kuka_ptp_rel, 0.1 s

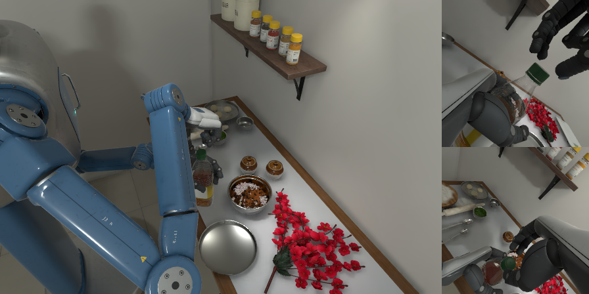R joints 40 48 -37 143 47 -97 47, 533 -168 304, 0 0 -100, 94 34 0, 47, tips 21 32 177, 33 101 178, 9 100 178, -14 57 94, -30 56 85. L joints -11 -1 -39 115 -16 -29 88, 549 -214 153, 33 -91 -26, -94 -34 1, 55, tips 21 -25 177, 30 -112 178, 6 -91 178, -17 -103 173, -39 -122 155. Torso joints 454. Camera 297 -862 958, 31 67 -67, 91 -41 0

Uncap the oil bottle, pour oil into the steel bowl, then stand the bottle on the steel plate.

R: PTP_REL {A1 -0.13, A2 0.08, A3 -0.01, A4 -0.05, A5 -0.08, A6 0.16, A7 -0.07}
R: GRIP(47.1)
L: GRIP(35.3)
L: SET_thumb({thumb_x 0.9, thumb_y -21.7, thumb_z -3.9})
L: SET_index({index_x 0.3, index_y 10.3, index_z -1.0})
L: SET_middle({middle_x 0.0, middle_y 4.0, middle_z -1.8})
L: SET_ring({ring_x 0.0, ring_y 2.9, ring_z -0.9})
